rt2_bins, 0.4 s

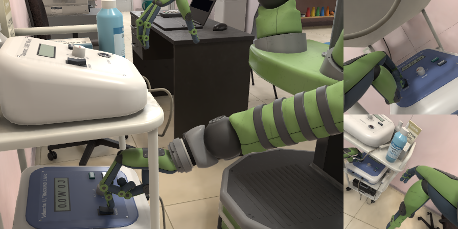R 521 9 830, 0 0 -100, 100 0 0, 118, tips 15 -28 141, 23 110 144, 6 110 144. L 744 313 589, 53 -10 -84, -83 14 -54, 0, tips 22 -48 91, 15 -42 144, 7 -34 81. Camera 826 916 1025, -29 -87 -39, -95 32 0

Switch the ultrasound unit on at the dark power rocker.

0 128 128 128 128 128 128 0 128 128 128 128 128 128 128 128 128 127 108 149 120 83 134 255 128 128 128 128 127 129 128 128 128
